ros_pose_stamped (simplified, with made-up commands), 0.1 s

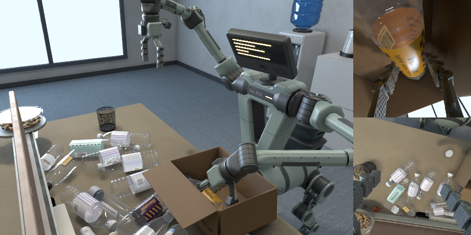R 513 -212 1107, 0 0 -100, 0 100 0, 116. L 555 211 800, 12 -57 -81, 98 -5 18, 55. Camera 979 773 1388, -46 -78 -43, -86 50 0
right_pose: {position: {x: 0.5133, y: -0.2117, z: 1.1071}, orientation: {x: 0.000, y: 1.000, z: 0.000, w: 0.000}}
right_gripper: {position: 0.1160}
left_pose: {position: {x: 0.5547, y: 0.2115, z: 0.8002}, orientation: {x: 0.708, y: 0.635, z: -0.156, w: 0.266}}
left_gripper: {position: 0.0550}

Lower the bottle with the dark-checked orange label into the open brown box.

right_pose: {position: {x: 0.5134, y: -0.2117, z: 1.1072}, orientation: {x: 0.000, y: 1.000, z: 0.000, w: 0.000}}
right_gripper: {position: 0.0760}
left_pose: {position: {x: 0.5547, y: 0.2115, z: 0.7982}, orientation: {x: 0.708, y: 0.635, z: -0.156, w: 0.266}}
left_gripper: {position: 0.0681}
